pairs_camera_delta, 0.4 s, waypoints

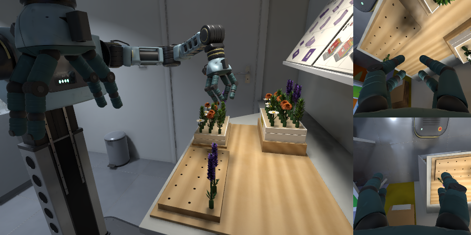R -148 -10 269, 6 95 31, 42 -31 85, 112, tips 19 -66 131, 19 66 131, -19 66 131, -19 -66 131. L 167 -74 654, 19 98 5, 90 -20 40, 28, tips 19 22 131, 19 -22 131, -19 -22 131, -19 22 131. Base. Camera 413, -6 -95 -32

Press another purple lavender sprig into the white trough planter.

R: position x=+0 y=+0 z=-1 rotation rx=+0.1 ry=+0.0 rz=+0.0 thumb thumb_x=+0 thumb_y=+0 thumb_z=+0 index index_x=+0 index_y=+0 index_z=+0 ring ring_x=+0 ring_y=+0 ring_z=+0 | L: position x=-46 y=+87 z=-140 rotation rx=-0.3 ry=+0.1 rz=+0.0 grip=+1 thumb thumb_x=+0 thumb_y=-1 thumb_z=+0 index index_x=+0 index_y=+1 index_z=+0 middle middle_x=+0 middle_y=+0 middle_z=+0 ring ring_x=+0 ring_y=-1 ring_z=+0 | base forward=+0 left=+0 turn_left=+0.0
